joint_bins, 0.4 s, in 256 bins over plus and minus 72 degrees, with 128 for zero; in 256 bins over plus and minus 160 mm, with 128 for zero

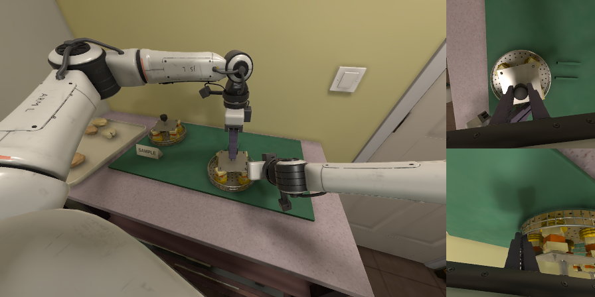R joints 105 1 -121 95 -138 41 -87, 547 147 29, 61 45 -65, -60 80 0, 3. L joints 112 42 -106 93 -73 88 164, 491 219 104, 0 0 -100, 90 44 0, 30. Torso joints 366. Base. Head 32 39. Camera 143 45 432, 66 41 -63, 52 -85 0

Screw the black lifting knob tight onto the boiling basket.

128 128 128 128 128 128 128 1 126 128 131 128 127 130 98 36 128 128 128 128 128 128
